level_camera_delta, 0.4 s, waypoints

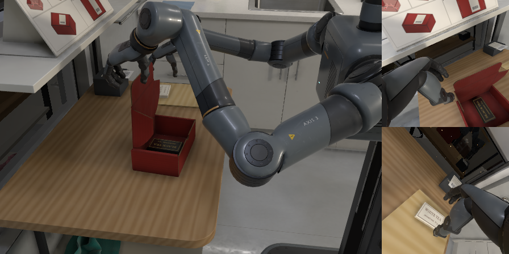R -107 612 1450, -1 99 12, -100 -2 8, 78, tips 16 -1 124, 28 94 125, 6 94 125, -17 94 121. L -148 406 934, 8 94 33, 97 0 -23, 43, tips 17 -17 123, 26 -77 125, 6 -77 124, -15 -77 121. Base. Camera 1487, 0 51 86, 100 -1 0

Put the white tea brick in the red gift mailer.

R497570504501501499499t500500500i500500500m500500500r500500500 L499501501500500500501t500500500i500500500r500499500 B500500500
